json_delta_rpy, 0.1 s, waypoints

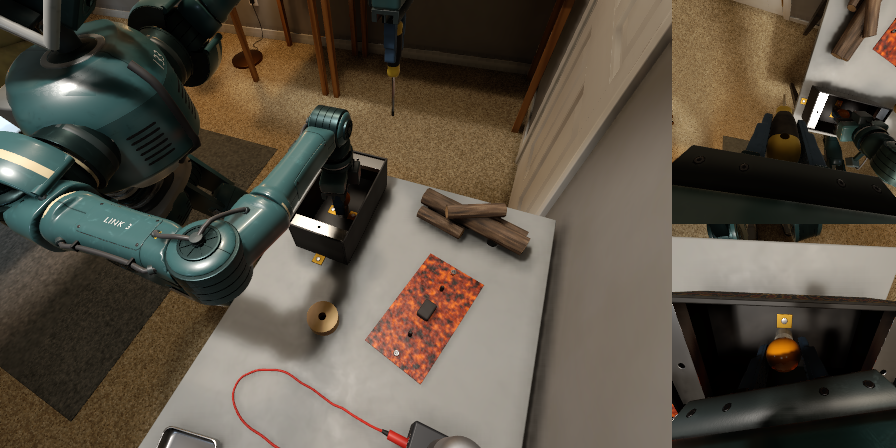R 434 19 52, 0 0 -100, -5 100 0, 40. L 515 219 282, -1 0 -100, -20 -98 0, 33. Base. Camera 587 -409 628, -22 52 -82, 97 23 -11

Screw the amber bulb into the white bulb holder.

{"right": {"position": {"x": -0.7, "y": 1.4, "z": 0.7}, "rotation": {"roll": 0.3, "pitch": -0.1, "yaw": -42.8}, "grip": 0.34}, "left": {"position": {"x": -0.8, "y": -0.3, "z": -0.1}, "rotation": {"roll": -0.1, "pitch": 0.2, "yaw": 0.5}, "grip": 0.00}, "base": {"forward": -0.4, "left": 0.3, "turn_left": 0.0}}
